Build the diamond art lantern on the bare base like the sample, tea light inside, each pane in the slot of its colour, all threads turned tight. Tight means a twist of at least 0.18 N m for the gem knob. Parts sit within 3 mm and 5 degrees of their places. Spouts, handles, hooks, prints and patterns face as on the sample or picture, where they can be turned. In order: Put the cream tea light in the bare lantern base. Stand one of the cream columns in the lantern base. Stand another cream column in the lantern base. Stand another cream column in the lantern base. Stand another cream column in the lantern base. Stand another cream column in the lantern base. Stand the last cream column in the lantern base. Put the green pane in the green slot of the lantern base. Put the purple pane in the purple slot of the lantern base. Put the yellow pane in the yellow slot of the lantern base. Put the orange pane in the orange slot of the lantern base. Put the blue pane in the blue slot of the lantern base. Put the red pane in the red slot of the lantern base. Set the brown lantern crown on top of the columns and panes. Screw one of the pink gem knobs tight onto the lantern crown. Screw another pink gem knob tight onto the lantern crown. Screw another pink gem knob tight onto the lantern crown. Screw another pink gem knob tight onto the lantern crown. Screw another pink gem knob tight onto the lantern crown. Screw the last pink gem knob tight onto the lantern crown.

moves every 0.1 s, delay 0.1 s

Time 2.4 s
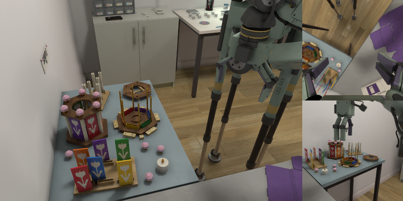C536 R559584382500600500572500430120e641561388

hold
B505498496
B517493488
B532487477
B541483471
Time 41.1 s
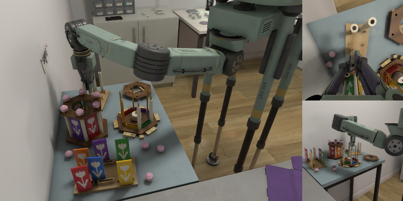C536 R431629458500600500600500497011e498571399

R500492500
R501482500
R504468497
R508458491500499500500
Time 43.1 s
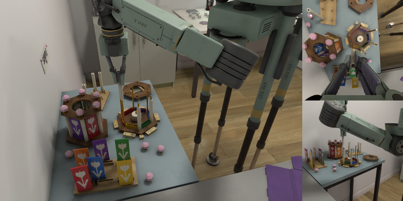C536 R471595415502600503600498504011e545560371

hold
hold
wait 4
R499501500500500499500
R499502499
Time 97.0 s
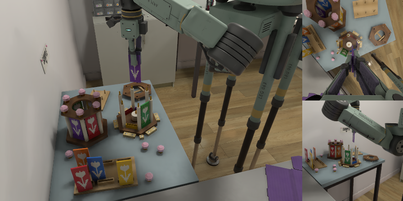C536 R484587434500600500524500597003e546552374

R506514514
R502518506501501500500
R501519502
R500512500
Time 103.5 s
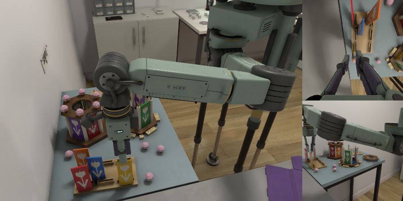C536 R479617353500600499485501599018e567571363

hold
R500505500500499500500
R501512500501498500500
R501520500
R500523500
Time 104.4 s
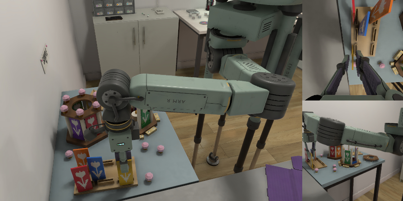C536 R479627353500600500484500599018e568576362

hold
hold
hold
hold
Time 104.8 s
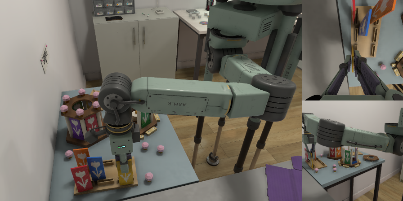C536 R479629353500600500484500599004e568577362

hold
hold
hold
hold
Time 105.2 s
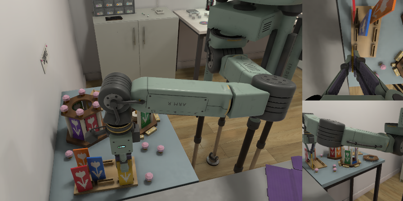C536 R479629353500600500484500599003e568577362

hold
R500492500
R500483502
R500469511500502500500
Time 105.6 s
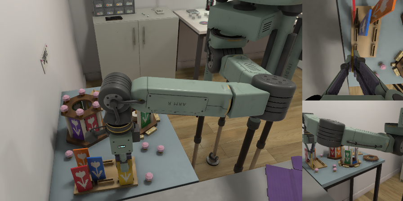C536 R479628353500600500484500599003e568577362

R499460523500505499500
R499457536500508499500
R500460545500510500500
R500465550500512500500
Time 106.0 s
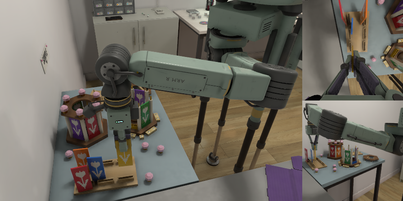C536 R478613362500600500490500599003e567569364

R500467553501512500500
R500470556501512499500
R500471557501513499500
R500474556500512499500
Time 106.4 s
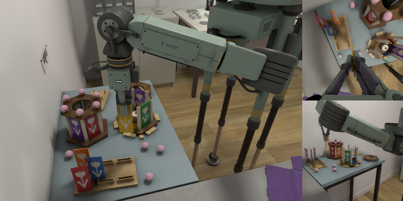C536 R478599383500600500507500600003e564561367

R500478552501510500500
R500485546501508500500
R500492539501507500500
R500501528
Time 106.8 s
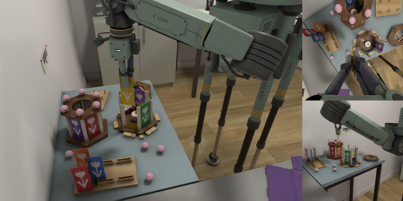C536 R478590405500600499522501598003e558554371

R500507519501502500500
R500512510501502500500
R500514505
R500510501
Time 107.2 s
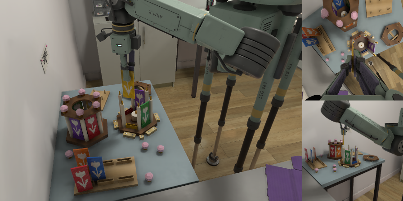C536 R478592414500600500526500597003e555554371

hold
hold
hold
hold
R501508500
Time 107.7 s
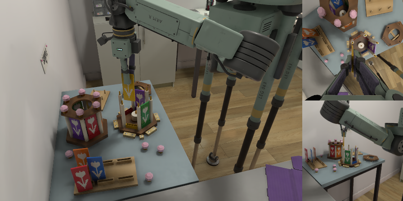C536 R478594414500600500527500596003e555555371

R501518500499500501500
R501532499e502517492
R500543499
R500548500
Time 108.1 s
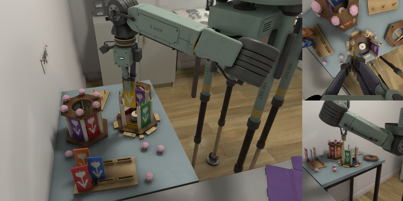C536 R479604414499600499527501596003e555558369

R500545500
R501534500
R500522500
R500511500
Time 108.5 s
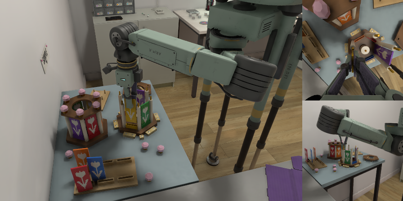C536 R479620414500600499527501596003e555566366

hold
hold
hold
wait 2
R500500500501501500500
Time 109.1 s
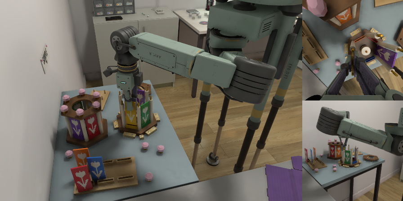C536 R479622414499600499527501596003e555567366

R501502500
R501505500
R500506500
R500506500
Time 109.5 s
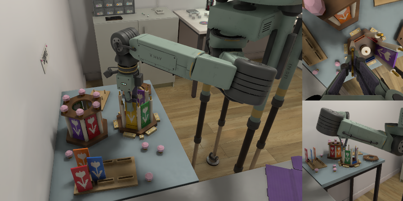C536 R479623414499600500527500596003e555568365

R500506500
R500506500
R500506500
R500505500
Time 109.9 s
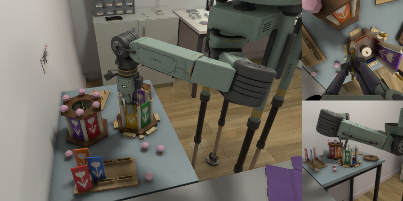C536 R479626414499600500527500596003e555569365

hold
hold
hold
R500500500500500500510
R500500500500500500507
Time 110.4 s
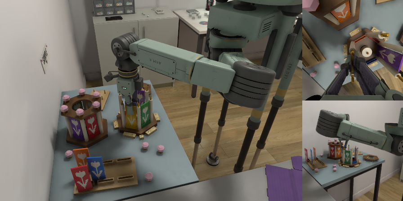C536 R479627414499600500527500596003e555570365

hold
hold
R500498500
R500490500
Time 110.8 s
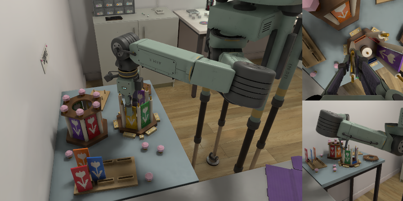C536 R479627414499600500527500596013e555570365

R500479500
R500465500
R497458496500498500500
R489460484500496500500
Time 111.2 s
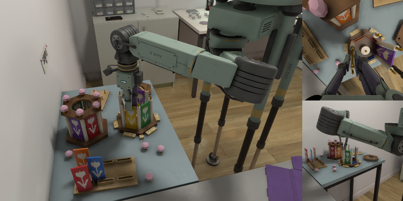C536 R479619414499600500528500596013e556566366

R480470470500493499505
R471481457500490499500
R466491450500488500500
R463498446499487500500
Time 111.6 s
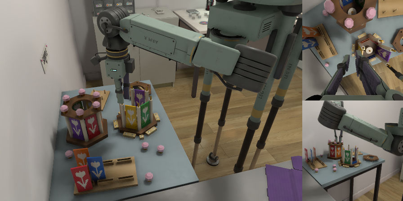C536 R472605403500600501518499598018e554561368

R464502446499486500500
R465506447499487500500
R468509452499488500500
R473512460499490500500
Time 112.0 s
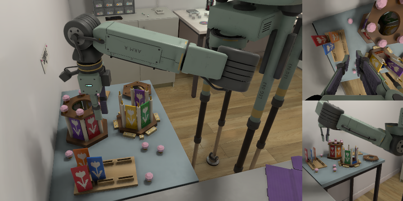C536 R457605381501600501500499600018e545562370

R477514466498492501500
R483518474499495501500
R488519482499496501500
R493520490
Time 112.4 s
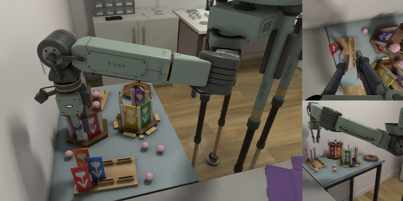C536 R448610367501600501488499599018e536566371

R496516495
R499510498499499500500
hold
hold
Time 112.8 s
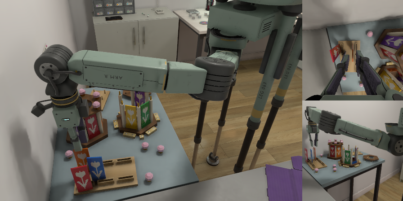C536 R446617364500600500486500599018e535569371

hold
hold
R500505501
R500512501
R500520500500499500500
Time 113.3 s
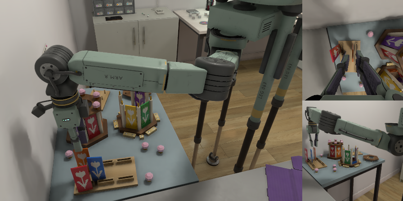C536 R446618364500600500485500599018e535569371

R500523500
R500520500
R500514500
R500509500
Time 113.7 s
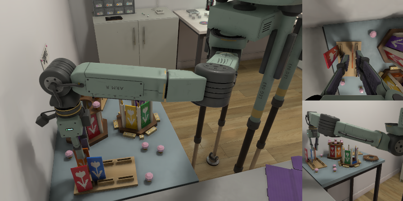C536 R446626364500600500484500599018e536573369

R500505500500500501482
R500502500
hold
R500500500
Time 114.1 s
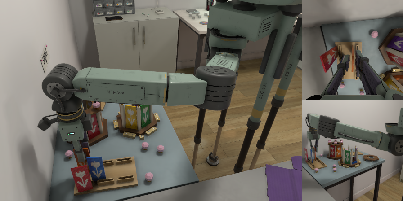C536 R446629364500600500484500599013e536574369

hold
hold
hold
hold
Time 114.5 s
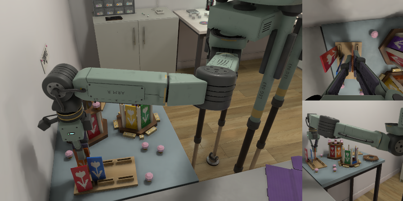C536 R446629364500600500484500599003e536574369

hold
hold
R500492500
R501482502500502500500
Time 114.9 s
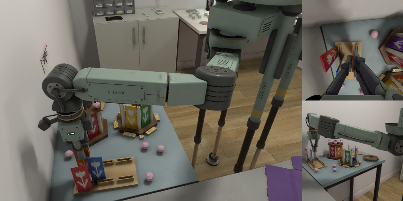C536 R446629364500600500484500599003e536574369

R504468511500509500500
R509460522500517500500
R514458535500526499500
R518459544500533499500
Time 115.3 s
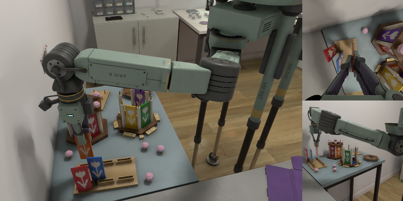C536 R448615370499600500501500600003e538569370

R520463550501539499500e508489501
R521468551501541499500
R522470554501544499500
R522471556501544499500
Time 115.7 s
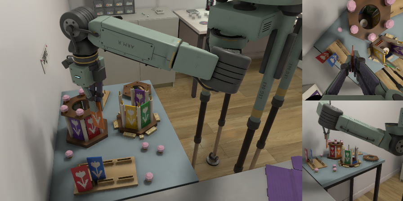C536 R456600390499600500553501585003e541563370

R521473555501541499500
R520478552501536499500
R518485546501528499500
R516492538501521499500
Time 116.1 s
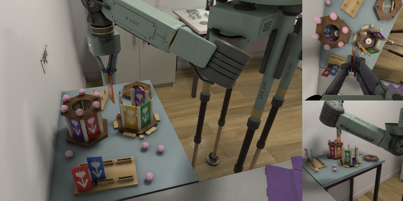C536 R465590412500600500589500545003e540560372

R512500529501514500500
R508507520501510500500
R504512512501506500500
R501514505500504499500
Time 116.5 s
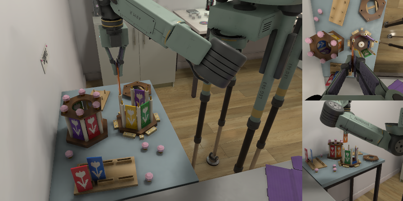C536 R469591423500600500596500527003e538560373

R500510501
R500503500
hold
hold
